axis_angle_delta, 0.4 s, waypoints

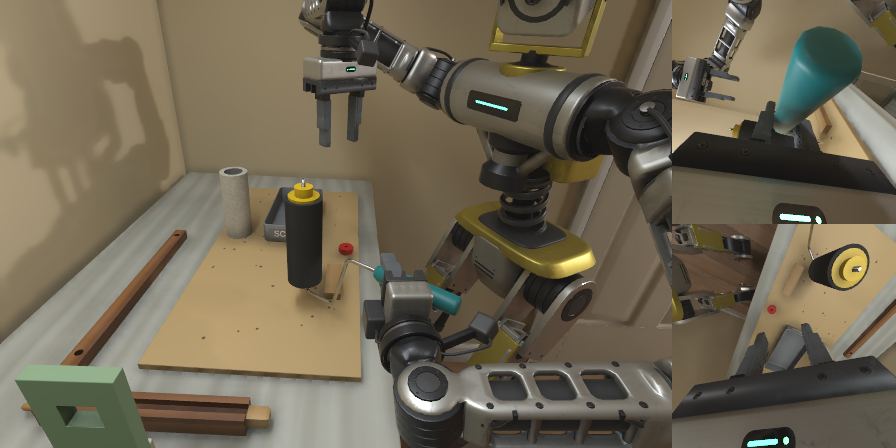R 368 -66 280, -1 1 -100, 97 23 -1, 48. L 376 134 141, -34 -94 1, -1 0 -100, 25. Base. Camera 622 490 448, -37 -80 -48, -92 40 4

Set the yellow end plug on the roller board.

right position: 9.1 7.8 -1.3; rotation: -0.01 -0.03 -1.00 14.8
left position: 0.0 0.0 0.1; rotation: -0.91 -0.42 0.01 0.5; gripper: 0.0
base: 0.0 0.0 0.0
